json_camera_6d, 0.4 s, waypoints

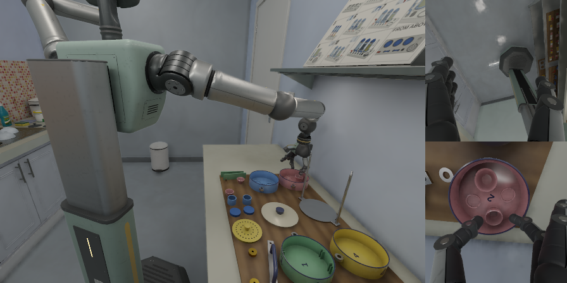R 427 139 976, -3 92 39, -30 -38 87, 41, tips 0 -30 145, 23 93 137, 0 29 147, -23 97 134. L -544 -362 1123, -2 94 35, 94 13 -31, 126, tips 0 76 145, 23 -74 147, 0 -74 147, -23 -74 147. Base. Camera 1367, 2 -94 -35
{"right": {"position": [0.427, 0.139, 0.976], "rotation": [-0.954, 0.091, -0.286, -0.298, -0.384, 0.874], "gripper": 0.041, "thumb": [0.000, -0.030, 0.145], "index": [0.023, 0.093, 0.137], "middle": [0.000, 0.029, 0.147], "ring": [-0.023, 0.097, 0.134]}, "left": {"position": [-0.544, -0.362, 1.123], "rotation": [0.335, -0.320, 0.886, 0.942, 0.134, -0.308], "gripper": 0.126, "thumb": [0.000, 0.076, 0.145], "index": [0.023, -0.074, 0.147], "middle": [0.000, -0.074, 0.147], "ring": [-0.023, -0.074, 0.147]}, "base": [0.000, 0.000, 0.000]}

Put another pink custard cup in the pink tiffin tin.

{"right": {"position": [0.298, 0.133, 0.966], "rotation": [-0.990, -0.065, 0.123, 0.139, -0.399, 0.906], "gripper": 0.042, "thumb": [0.000, -0.030, 0.145], "index": [0.023, 0.102, 0.129], "middle": [0.000, 0.029, 0.147], "ring": [-0.023, 0.101, 0.131]}, "left": {"position": [-0.544, -0.362, 1.124], "rotation": [0.335, -0.321, 0.886, 0.942, 0.133, -0.308], "gripper": 0.126, "thumb": [0.000, 0.076, 0.145], "index": [0.023, -0.074, 0.147], "middle": [0.000, -0.074, 0.147], "ring": [-0.023, -0.074, 0.147]}, "base": [0.000, 0.000, 0.000]}
